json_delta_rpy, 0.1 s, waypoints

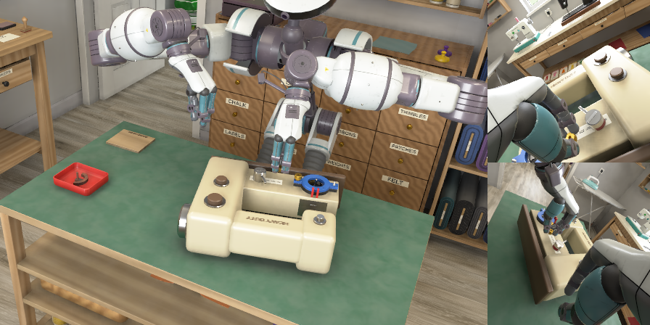R 687 -70 205, 0 0 -100, 46 89 0, 5, tips 22 40 153, 24 77 155, 9 54 93. L 697 180 144, 2 1 -100, -94 -33 -2, 8, tips 21 -41 154, 34 -69 155, 9 -68 155. Base. Camera 1873 537 874, -80 -31 -52, -41 91 8

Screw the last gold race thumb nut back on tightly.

{"right": {"position": {"x": -0.3, "y": 0.0, "z": -0.8}, "rotation": {"roll": 0.2, "pitch": 0.3, "yaw": 0.3}, "thumb": {"thumb_x": 0.2, "thumb_y": 0.1, "thumb_z": 0.0}, "middle": {"middle_x": 0.0, "middle_y": 0.1, "middle_z": -0.4}}, "left": {"position": {"x": -1.7, "y": 9.8, "z": 9.4}, "rotation": {"roll": 0.0, "pitch": 0.1, "yaw": 8.7}, "grip": 0.00, "thumb": {"thumb_x": 0.7, "thumb_y": -9.9, "thumb_z": -2.5}, "index": {"index_x": -1.0, "index_y": 5.1, "index_z": -2.0}, "middle": {"middle_x": -0.1, "middle_y": 4.4, "middle_z": -1.8}}, "base": {"forward": -0.2, "left": 0.0, "turn_left": 0.0}}
